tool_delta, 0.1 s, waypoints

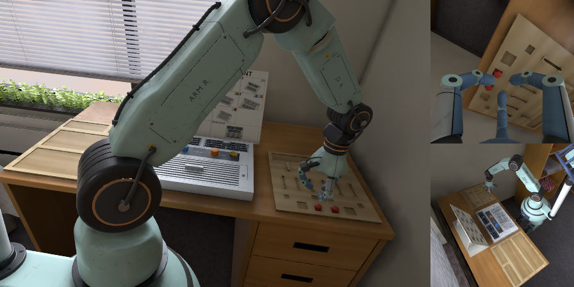R 336 491 536, 0 100 0, 10 0 100, 30, tips 0 -23 133, 20 12 133, -20 12 133. Base. Camera 562, 4 54 84, 100 -7 0

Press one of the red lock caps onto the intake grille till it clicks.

R481498532500499500499t500500500i500500500m500500500 B500500500
